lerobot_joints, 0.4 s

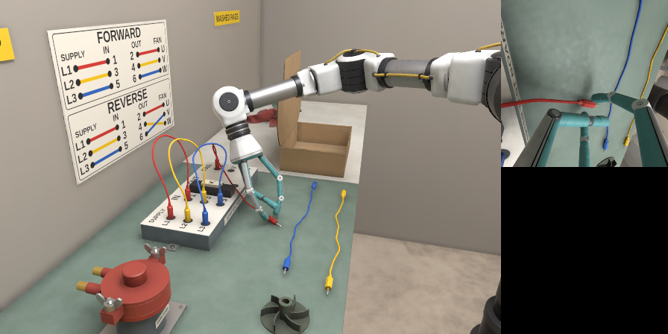R joints 90 44 -100 72 -67 92 55, 520 -187 20, -42 22 -88, -78 42 47, 39, tips 0 38 178, 18 10 200, -17 10 200. Torso joints 289. Base. Camera 313 638 514, 27 -88 -40, -96 -29 0
{"j1.pos": 89.5, "j2.pos": 43.5, "j3.pos": -99.8, "j4.pos": 72.5, "j5.pos": -66.6, "j6.pos": 91.8, "j7.pos": 55.1, "grip.pos": 22, "thumb_x.pos": 0.0, "thumb_y.pos": 37.7, "thumb_z.pos": 178.0, "index_x.pos": 17.8, "index_y.pos": 9.7, "index_z.pos": 199.6, "middle_x.pos": -17.4, "middle_y.pos": 9.9, "middle_z.pos": 199.7, "t1.pos": 288.6, "forward.pos": 0.0, "left.pos": 0.0, "turn_left.pos": 0.0}

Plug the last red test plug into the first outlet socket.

{"j1.pos": 88.4, "j2.pos": 43.2, "j3.pos": -100.0, "j4.pos": 71.7, "j5.pos": -66.9, "j6.pos": 91.0, "j7.pos": 54.7, "grip.pos": 22, "thumb_x.pos": 0.0, "thumb_y.pos": 37.8, "thumb_z.pos": 177.9, "index_x.pos": 17.7, "index_y.pos": 9.2, "index_z.pos": 199.3, "middle_x.pos": -17.3, "middle_y.pos": 9.9, "middle_z.pos": 199.8, "t1.pos": 288.7, "forward.pos": 0.1, "left.pos": -0.1, "turn_left.pos": 0.0}
